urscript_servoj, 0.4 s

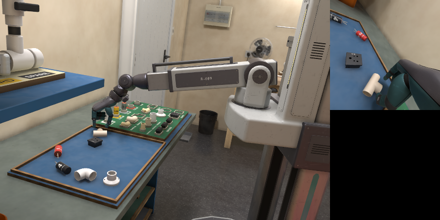R joints 8 77 75 21 -45 -36, 689 -31 858, 1 0 -100, 96 29 1, 20, tips 15 20 122, 15 75 123, 6 36 87, -9 32 79, -18 32 70. Torso joints 678. Base. Camera 383 1162 1337, 2 -95 -30, -99 -5 11
servoj([0.1441, 1.3520, 0.075, 0.3690, -0.7820, -0.6213])
rq_move(199)
set_thumb([0.015, 0.020, 0.122])
set_index([0.015, 0.075, 0.123])
set_middle([0.006, 0.036, 0.087])
set_ring([-0.009, 0.032, 0.079])
set_little([-0.018, 0.032, 0.070])
set_torso([0.678])
set_base([0.000, 0.000, 0.0000])

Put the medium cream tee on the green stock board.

servoj([0.1431, 1.3127, 0.082, 0.3724, -0.7442, -0.6382])
set_ring([-0.009, 0.032, 0.078])
set_little([-0.018, 0.033, 0.070])
